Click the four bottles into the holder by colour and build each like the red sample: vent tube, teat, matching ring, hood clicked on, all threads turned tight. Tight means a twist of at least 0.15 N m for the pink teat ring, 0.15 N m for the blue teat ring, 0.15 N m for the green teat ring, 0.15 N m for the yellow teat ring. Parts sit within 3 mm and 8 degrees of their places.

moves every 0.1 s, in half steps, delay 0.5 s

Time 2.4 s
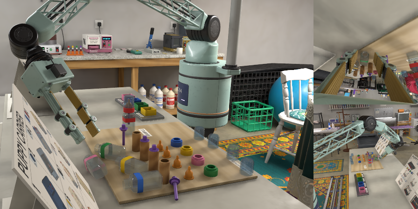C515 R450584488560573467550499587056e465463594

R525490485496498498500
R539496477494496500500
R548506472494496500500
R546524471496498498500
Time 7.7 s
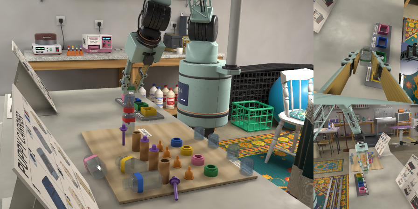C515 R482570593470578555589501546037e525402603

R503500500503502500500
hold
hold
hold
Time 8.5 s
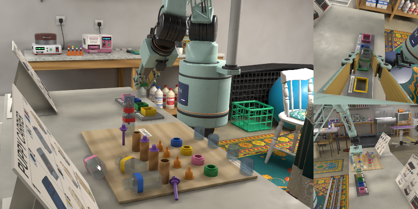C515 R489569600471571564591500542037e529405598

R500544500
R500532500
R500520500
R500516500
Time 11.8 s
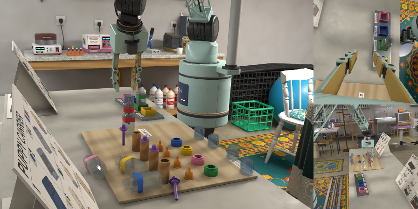C515 R470566570495594535593492535056e511400611

R473518424461504481500
R476518424461504481500
R475520423461504481500
R478520423461504481500
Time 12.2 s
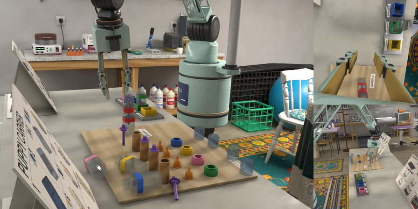C515 R463569553509599513593487533056e500403614

R480520423461504481500
R481520420460504483500
R482520419460504483500
R483522417460504483500
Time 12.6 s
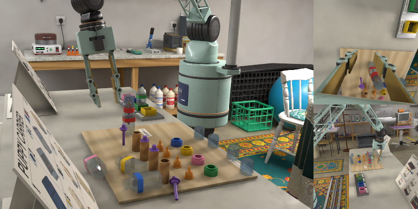C515 R458573537522597488592483535056e490409615

R486522417460502483500
R488522413458502484500
R488524410458502484500
R490524406458504484500
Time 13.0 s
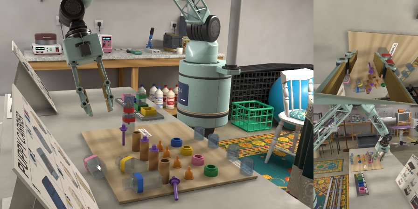C515 R453577518535586462590481538056e479419613

R494524402460504486500
R498524401461502487500
R500524405464502487500
R500518426471502489500
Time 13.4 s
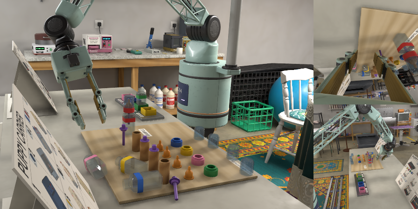C515 R451581502543571444588481543056e469434609

R502510452478504493500
R502504476
R502506487493504498500
hold
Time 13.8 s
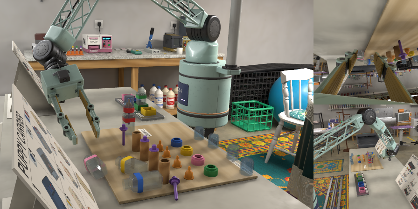C515 R449585482549552430586484548056e462455601

hold
hold
hold
R502494487502498496500
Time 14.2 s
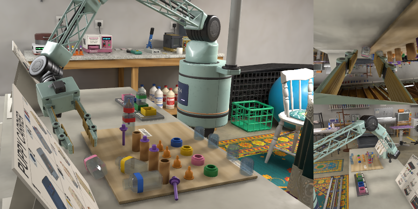C515 R450586475550543425586486549056e461463598

R505490473506496492500
R514498460508496488500
R527508453506496486500
R533520450503498489500
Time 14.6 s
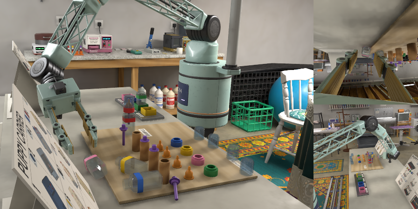C515 R450587474549543424587486548056e461463598

R536524453
R528520463
R521516473
R511510485
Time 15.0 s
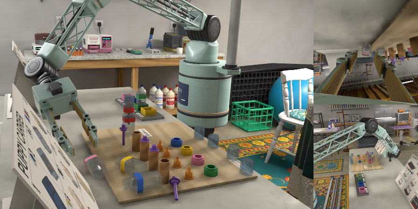C515 R454587465556542429583475550056e462470594

R505504493
hold
hold
hold
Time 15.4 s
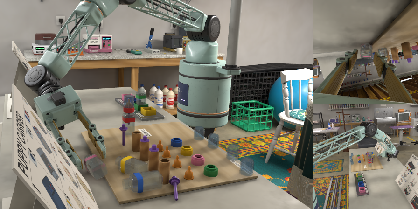C515 R459591458557541429582474550056e465477588

R500500500500500500460
R500500500500500500460
R500500500500500500460
R500500500500500500460
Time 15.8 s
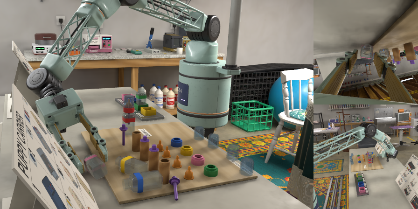C515 R460591458556541428583474550056e466478588

R500500500500500500460
R500500500500500500490
R500500500500500500490
R500500500500500500490
hold
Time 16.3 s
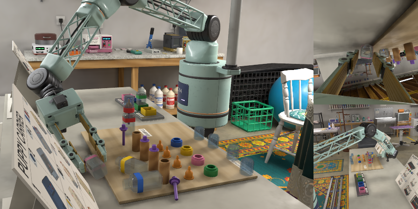C515 R460591458556541428583474550038e466477588

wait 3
R498486504501500501500
R497472514504500502500
R493460545510500502500
R487460577517500504500
R485464598522500507500
R486472603527496508500
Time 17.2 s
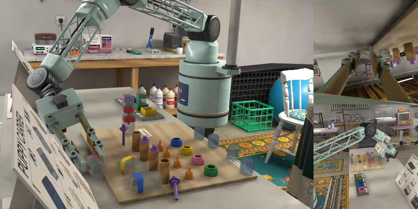C515 R460591458556541428583474550037e466476588

R489480606529494508500
R489482609529494508500
R493486610529496508500
R494488609531496510500
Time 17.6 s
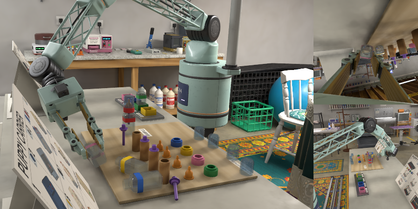C515 R457583469553547429585473546037e466458596

R496490610532496511500
R496490610533494513500
R498492610535494514500
R500492609535494514500
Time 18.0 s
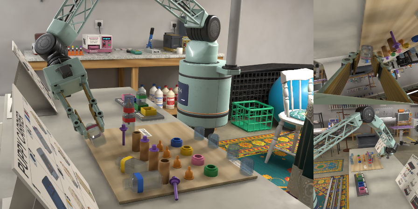C515 R455579492550561439586470541037e467439606

R503492609535494517500
R501492610535494517500
R506494609535494517500
R506496609535494517500
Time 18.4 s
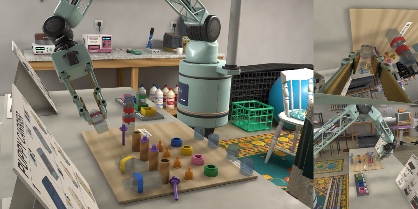C515 R454576516545576452589470535037e471424615

R508496609535492520500
R510496608535492520500
R514496610533492521500
R514496610533492521500
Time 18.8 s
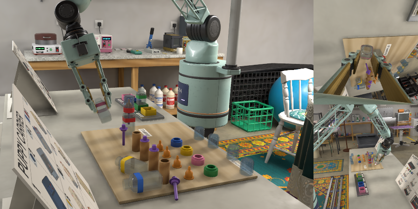C515 R455575542535590473591474531037e478410622

R514494610532490520500
R516494608532490520500
R520496607532490520500
R520496607530492521500
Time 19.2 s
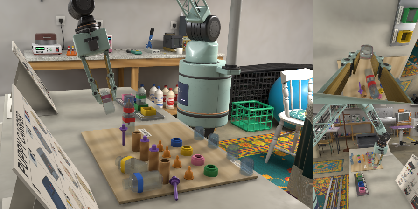C515 R456574563525596490593479529037e487400627

R521496608527492521500
R524496606526490519500
R526496604526490519500
R526496604526490517500
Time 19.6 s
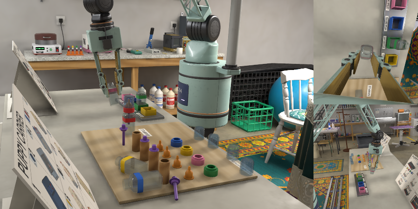C515 R461573589509599512594488532037e496392631

R527494600523492516500
R525494592521494514500
R521494567515494511500
R512496543511496506500
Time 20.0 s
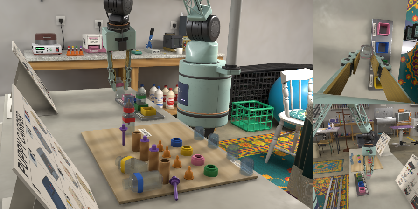C515 R465572609495597525593495536037e504387633

R508498523508500503500
R502500511
R500500503503500500500
hold
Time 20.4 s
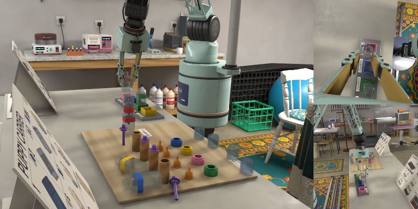C515 R471571631482591537591501542037e510384634

hold
hold
R500518500
R500536500
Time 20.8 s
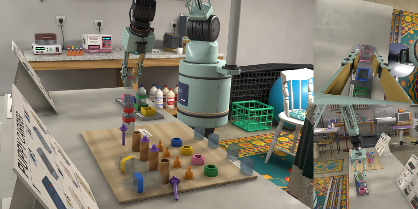C515 R472571634481589541591500542037e510384633

R499550499
R501552499
R501542499
R500528500
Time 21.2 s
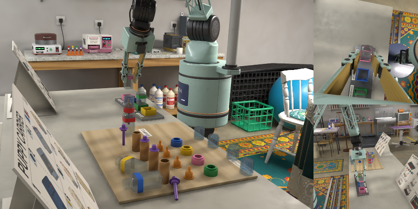C515 R472571634481589541591500542037e510385632

R500518500
R499516501
R499514501
R499518501
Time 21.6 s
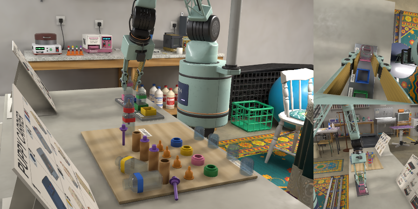C515 R472582634481589542591500542037e505393624

hold
hold
R500510500
R500504500499500499514
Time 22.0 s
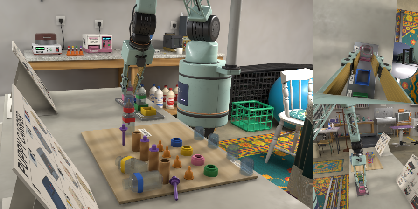C515 R472584634481589541591500542037e504394623

R500502500
hold
hold
R500496500
R500482500
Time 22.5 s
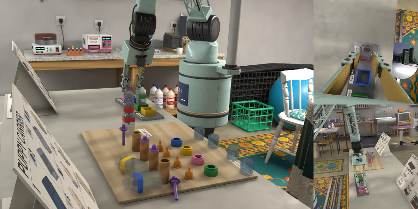C515 R472584634481589541591500542037e504394623

R500466500
R501444501
R497432497500500500505
R491432484497500500500
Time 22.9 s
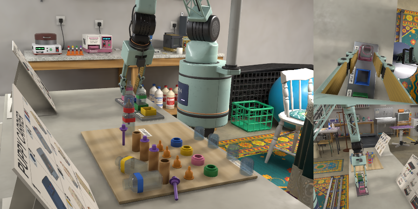C515 R472584634481589541591500542051e503394623

R479444465496498498500
R466462439492496494500
R455480413488494492500
R452494400485494492500
